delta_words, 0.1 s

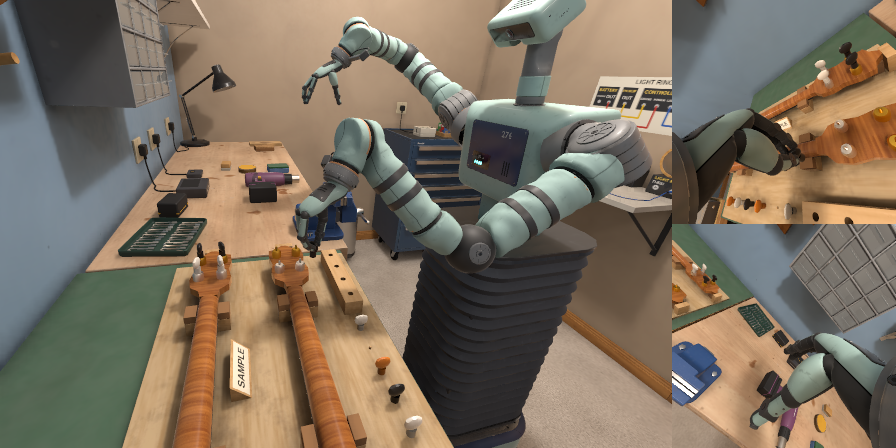R -35 65 1004, 0 100 0, -96 0 -27, 81, tips 13 -10 103, 18 89 104, 3 90 105. L -27 277 513, 1 100 -1, 69 0 73, 4, tips 13 -29 105, 20 -46 106, 5 -47 105. Base. Camera 423, 2 42 91, 100 -6 0

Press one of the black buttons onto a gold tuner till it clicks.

R right 0 L left 27 down 1 away 30 tipaway 1 cw 14 tipleft 1 close 4t501490497i499506498m500505498 B500500500
